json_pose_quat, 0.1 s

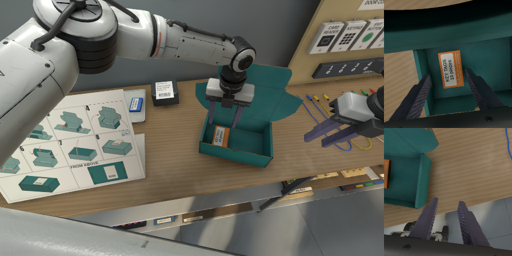R 466 -295 162, 19 12 -98, -9 -99 -14, 40. L 540 -29 101, 7 0 -100, -8 -100 0, 71. Base. Head 10 52. Camera 144 13 554, 61 11 -79, 17 -98 0
{"right": {"position": [0.466, -0.295, 0.162], "rotation": [0.064, -0.992, 0.051, -0.091], "gripper": 0.040}, "left": {"position": [0.540, -0.029, 0.101], "rotation": [0.000, -0.999, 0.039, -0.035], "gripper": 0.071}, "base": [0.000, 0.000, 0.000], "head": [0.174, 0.908]}

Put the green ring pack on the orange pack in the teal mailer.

{"left": {"position": [0.542, -0.013, 0.115], "rotation": [-0.003, -0.998, 0.039, -0.040], "gripper": 0.074}, "head": [0.172, 0.906]}
